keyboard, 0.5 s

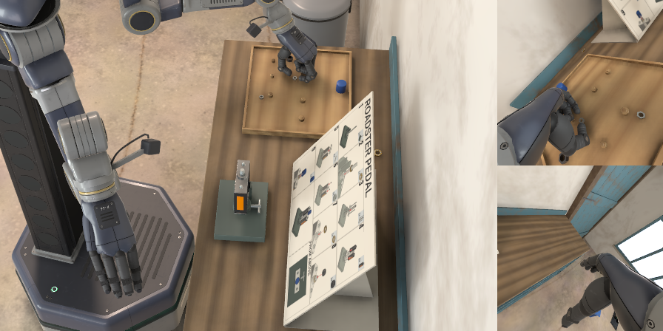R -196 1212 739, 0 100 0, 35 0 -94, 96, tips 15 -12 123, 21 106 124, 4 106 125, -13 107 122, -28 104 102. L 135 1512 1455, -5 99 -9, -87 0 50, 10, tips 17 -29 106, 18 -65 108, 6 -44 75, -10 -40 66, -21 -39 60. Base. Camera 1524, 1 79 61, 100 -1 0

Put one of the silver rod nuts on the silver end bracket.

L> f6 x1 thumb 0 -1 0 index 0 2 0
